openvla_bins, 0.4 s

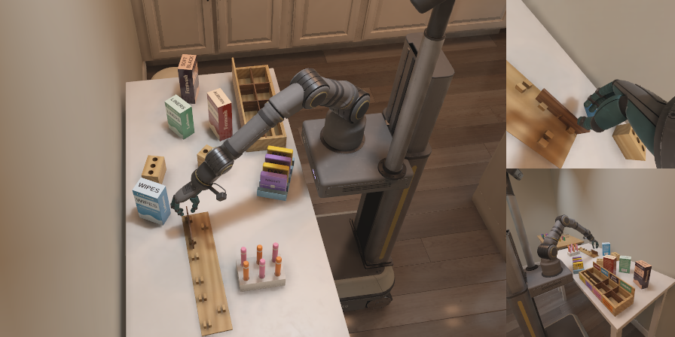R -196 126 1574, -2 65 76, -98 16 -15, 20, tips 13 23 105, 18 56 105, 4 55 105. Base. Camera 1373, 1 -65 -76

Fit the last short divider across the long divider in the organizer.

129 135 137 128 128 128 63 128 128 128 128 128 128 128 128 128 128 128 128
